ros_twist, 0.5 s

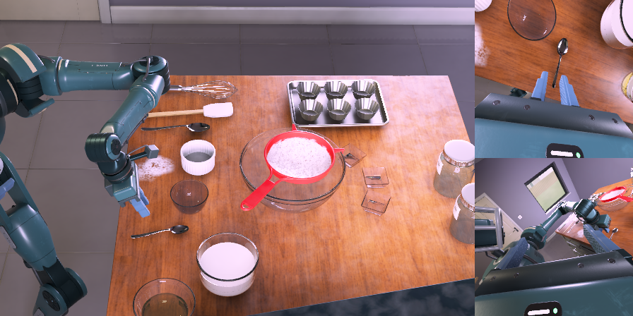R 382 -78 360, -26 96 -7, 91 22 -35, 110. L 476 224 87, 22 27 -94, 80 -60 1, 24. Camera 1490 -530 1442, -50 52 -69, 72 70 1

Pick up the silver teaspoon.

right_twist: {linear: {x: 0.000, y: 0.000, z: 0.000}, angular: {x: 0.00, y: 0.00, z: 0.00}}
right_gripper: {position: 0.110}
left_twist: {linear: {x: 0.018, y: -0.009, z: -0.069}, angular: {x: 0.00, y: 0.00, z: 0.01}}
left_gripper: {position: 0.024}
